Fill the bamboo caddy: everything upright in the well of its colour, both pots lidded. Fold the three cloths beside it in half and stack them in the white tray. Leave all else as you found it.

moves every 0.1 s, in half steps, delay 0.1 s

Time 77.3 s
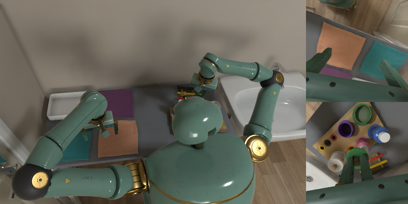C552 R565707418500600501405500531015e637669416 L460707363500600500404500471110e434647296

R449502439
R454508443
R460524454497494501500
R469542464497488501500
R479556477499486502500
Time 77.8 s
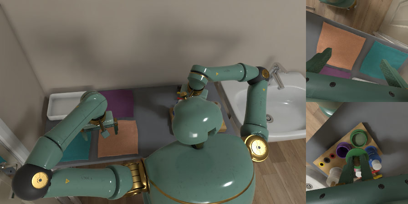C552 R553711403501600500404501528015e623669420 L460707363500600500404500471110e434647296

R486560486499484502500
R490552492499486502500
R494540493500490500500
R498530495500494500500
R499524497
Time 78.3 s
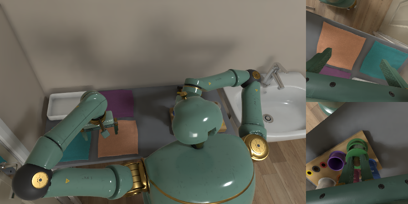C552 R550724400500600500401500517015e619677424 L460707363500600500404500471110e434647296

R500522500
R501518498
R501510498
hold
hold
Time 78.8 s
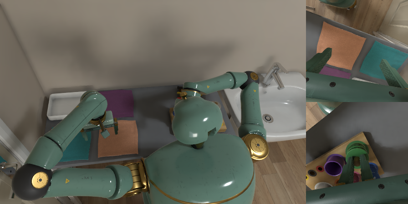C552 R550729400500600500401500517015e618680424 L460707363500600500404500471110e434647296

hold
R501502498
R501504498
R501508498
R500508500
R500508500
R503508499
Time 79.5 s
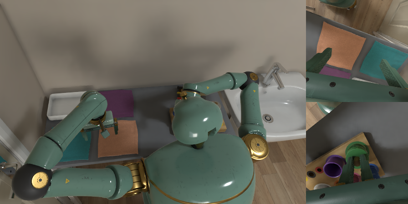C552 R550730400500600500401500517015e618681425 L460707363500600500404500471110e434647296

hold
hold
hold
R498500499500500500515
hold
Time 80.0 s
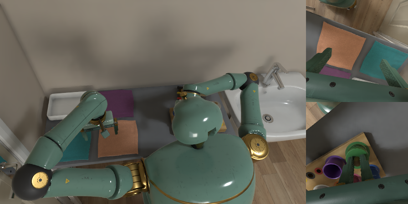C552 R550732400500600500401500517015e619682425 L460707363500600500404500471110e434647296

hold
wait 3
R503490499
R503480499
R500470500
R498462499
